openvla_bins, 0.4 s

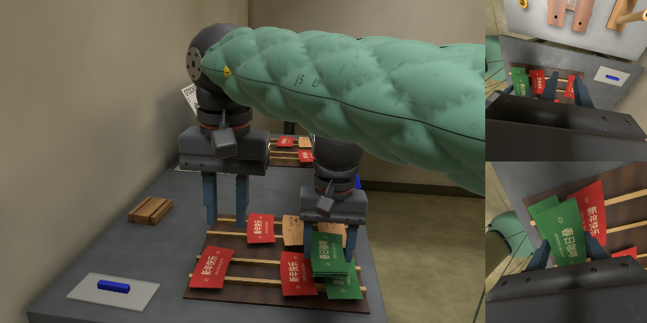R 156 167 702, 0 94 35, -99 -6 14, 63. L -22 76 530, 0 94 35, -98 -7 18, 30. Base. Camera 1221, 0 -94 -35

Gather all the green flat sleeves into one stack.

143 135 129 128 126 128 115 128 128 128 128 128 128 69 128 128 128
